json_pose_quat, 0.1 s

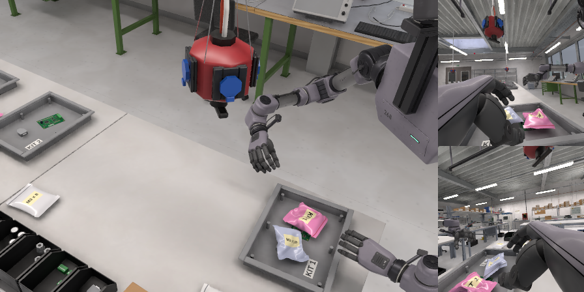R 364 -204 167, -24 77 -58, 70 56 45, 50, tips 15 14 125, 23 79 126, 5 79 125, -14 80 122, -35 80 109. L 254 149 136, -2 -80 -61, -70 44 -56, 56, tips 15 -11 124, 24 -82 125, 5 -83 125, -14 -83 122, -36 -83 109. Base. Camera 956 731 1135, -29 -72 -64, -94 33 6
{"right": {"position": [0.364, -0.204, 0.167], "rotation": [0.272, -0.296, -0.839, -0.365], "gripper": 0.050, "thumb": [0.015, 0.014, 0.125], "index": [0.023, 0.079, 0.126], "middle": [0.005, 0.079, 0.125], "ring": [-0.014, 0.080, 0.122], "little": [-0.035, 0.080, 0.109]}, "left": {"position": [0.254, 0.149, 0.136], "rotation": [0.174, 0.335, -0.831, 0.408], "gripper": 0.056, "thumb": [0.015, -0.011, 0.124], "index": [0.024, -0.082, 0.125], "middle": [0.005, -0.083, 0.125], "ring": [-0.014, -0.083, 0.122], "little": [-0.036, -0.083, 0.109]}, "base": [0.000, 0.000, 0.000]}

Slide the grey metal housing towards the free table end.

{"right": {"thumb": [0.015, 0.014, 0.124], "little": [-0.035, 0.079, 0.109]}, "left": {"position": [0.247, 0.156, 0.156], "rotation": [0.185, 0.353, -0.819, 0.413], "index": [0.024, -0.083, 0.125], "little": [-0.035, -0.084, 0.109]}}
